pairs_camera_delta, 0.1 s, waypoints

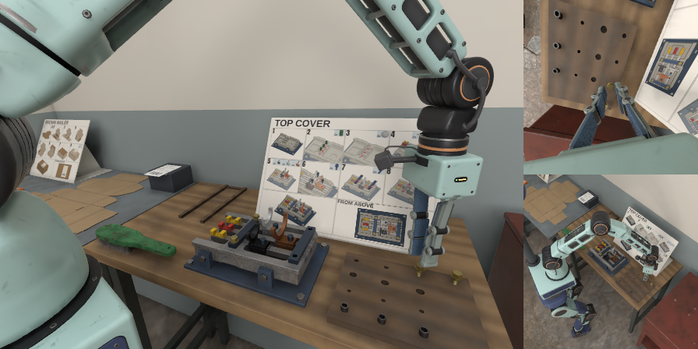R 287 134 470, 6 94 34, -6 -34 94, 22. Base. Camera 360, -6 -94 -34

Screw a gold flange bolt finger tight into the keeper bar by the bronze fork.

position x=+1 y=+11 z=+4 rotation rx=+0.1 ry=+0.7 rz=+0.2 | base forward=+0 left=+0 turn_left=+0.0
